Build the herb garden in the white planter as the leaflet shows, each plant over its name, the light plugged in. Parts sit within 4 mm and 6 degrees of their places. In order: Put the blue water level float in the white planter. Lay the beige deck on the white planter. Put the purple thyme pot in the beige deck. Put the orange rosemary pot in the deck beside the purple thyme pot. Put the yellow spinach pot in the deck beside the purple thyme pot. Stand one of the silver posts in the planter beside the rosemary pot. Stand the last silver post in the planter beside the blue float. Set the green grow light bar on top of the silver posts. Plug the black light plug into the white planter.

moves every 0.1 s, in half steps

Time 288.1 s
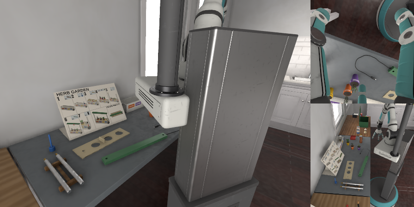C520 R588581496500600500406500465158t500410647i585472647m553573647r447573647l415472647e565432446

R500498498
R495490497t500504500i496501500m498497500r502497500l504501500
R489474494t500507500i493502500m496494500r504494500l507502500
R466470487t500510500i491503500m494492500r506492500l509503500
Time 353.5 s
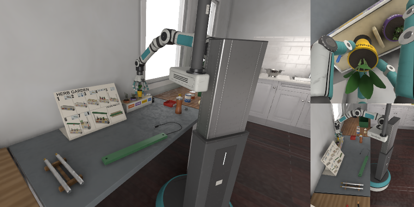C520 R468599611500600500416500554051t500467646i600467640m520528647r481527647l408470644e525483544

hold
R502508500
R502518500502500500500
R504526499
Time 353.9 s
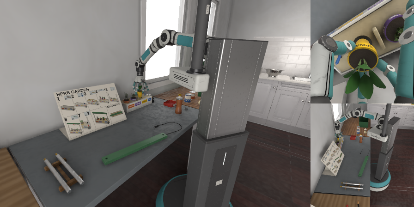C520 R468602611500600500416500554051t500467646i600467640m520528647r481527647l408470644e525485545

R502526500
R504528499
R504528499
R502526500
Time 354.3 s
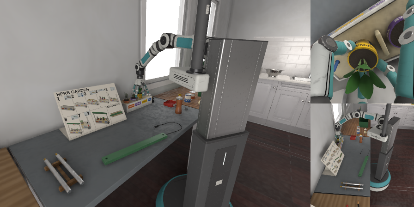C520 R468608611500600500416500554051t500467646i600467640m520528647r481527647l408470644e524490545

R502524498
R502518498
R504510497m494494497r504491497l501500500
R504504497
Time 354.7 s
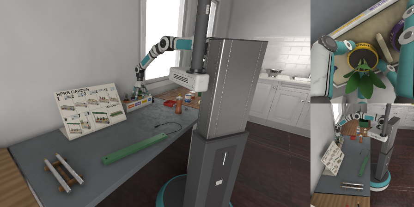C520 R468613611500600500416500554051t500467646i600467640m520528647r481526647l409471644e524494546

Rl502500500
hold
hold
R502496500t500505498m498496498r503496498
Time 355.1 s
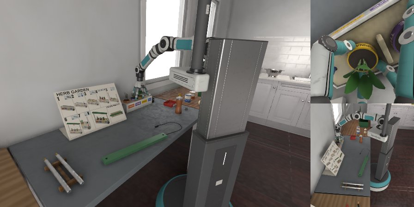C520 R468613611500600501416500554051t500467646i600467640m519528646r480526647l411471645e524495546

Rt500499500m500499500r501500500l499500500
R504494499m500501500r500501500
R504492497m500501500r499501500
R502482498t500500499m500501500
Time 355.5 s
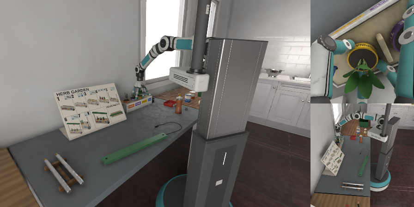C520 R468613611500600501416500554054t500465647i600467640m520529647r479528647l410471645e524494546

R502470498t500499500m501501500r499501500
R504460499t500495500i501500499m503504500r497504500l499500499
R504458497t500492500i506498495m505506500r495507499l489496493
R504452497t500490500i510497492m507508500r494509499l487496492
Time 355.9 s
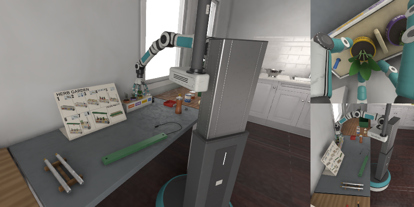C520 R468604611500600501416499554066t500459646i603466637m524534647r475532647l404469641e524488545

R505446495i509497492m505505500l487496492
R507448495i507498494r498504500l488496491
R507454493l490497493
R510458488i503499497l494498495
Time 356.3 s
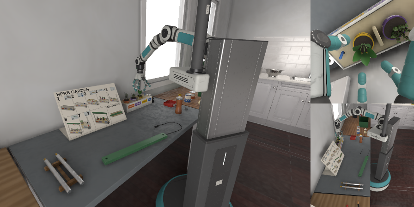C520 R469594610500600501416499554077t500454647i612464630m527538647r472537646l389464631e526478544

R516460484l496499497
R525462474
R531464465
R529472465
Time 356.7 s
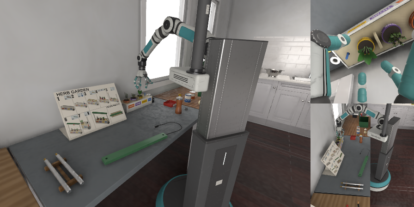C520 R474586604500600501416499554077t500454647i612463629m527538647r472537647l387463629e528466540

R522484472
R514494486
hold
hold
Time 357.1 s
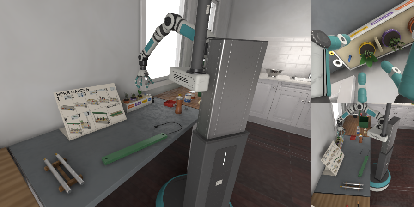C520 R476585601500600501416500554077t500454647i613463629m527538647r472537647l387463629e530461539

hold
R502496498
B497503500
B491508500
B485513500
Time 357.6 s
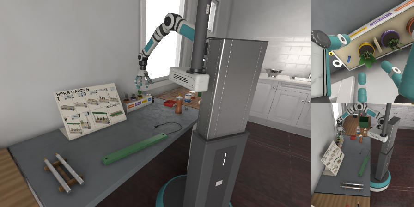C520 R475586600500600500416500554077t500454647i613463629m527538647r472537647l387463629e529461537

B479518500
B474523500
B469527500
B465530500
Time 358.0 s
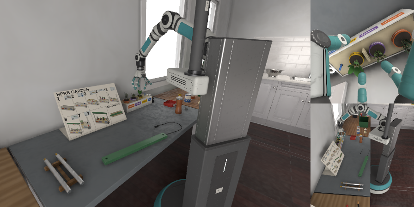C520 R470585585500600501416500554077t500454647i613463629m527538647r472537647l387463629e523461523

B462533500
B461535500
B460536500
B459536500
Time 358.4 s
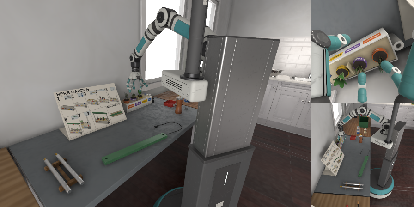C520 R461585564500600501416500554077t500454647i613463629m527538647r472537647l387463629e515461502

B459536500
B461534500
B464532500
B467529500
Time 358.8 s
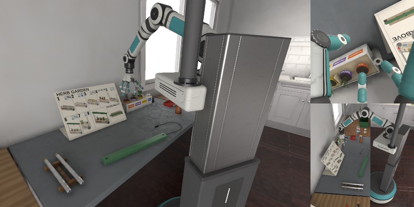C520 R453585542500600501416500554077t500454647i613463629m527538647r472537647l387463629e507461480

B471526500
R504498499 B476521500
B482516500
B487511500
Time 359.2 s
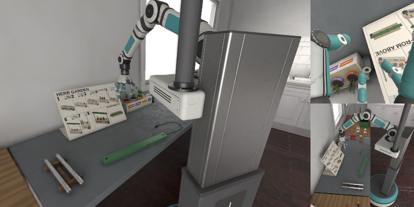C520 R448585529500600501416500554077t500454647i613463629m527538647r472537647l387463629e502461467

B493506500
hold
hold
hold
